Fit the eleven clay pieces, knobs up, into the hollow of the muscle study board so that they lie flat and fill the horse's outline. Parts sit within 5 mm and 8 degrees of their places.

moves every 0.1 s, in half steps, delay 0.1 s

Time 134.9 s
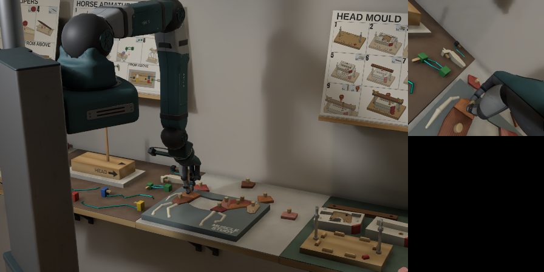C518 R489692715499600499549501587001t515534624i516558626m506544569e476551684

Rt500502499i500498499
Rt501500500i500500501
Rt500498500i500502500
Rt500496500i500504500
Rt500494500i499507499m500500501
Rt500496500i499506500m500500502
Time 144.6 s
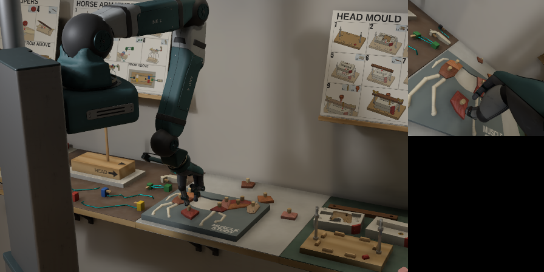C518 R490684675500600500567500574011t515529624i515565626m507544573e492548672

R491522514500496500500
R490530512500496500500
R492526506
R495516503500498500500
R498506501
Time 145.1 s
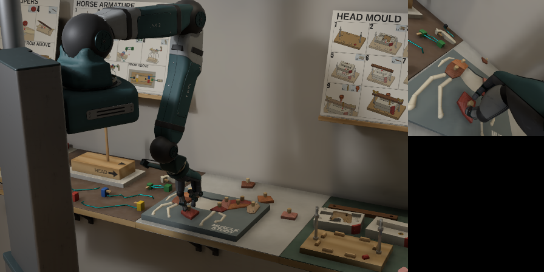C518 R488690678500600500565500576011t515529624i515565626m507544573e490554674

R499502502
hold
Rt500505500i501494500
hold
Rt500505500i501494500
Rt500502499i500497499
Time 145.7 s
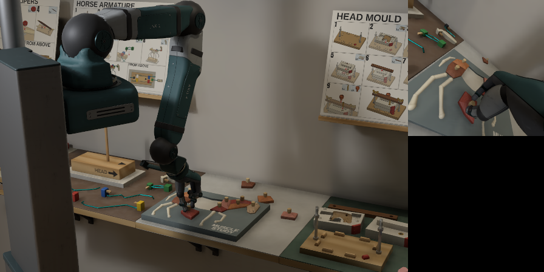C518 R488690678500600500565500576004t515533625i516560626m507544574e490554674

Rt500504499i500495499m500500498
Rm500500497
Rm500500497
Rt501504499m500500497
Ri501496499
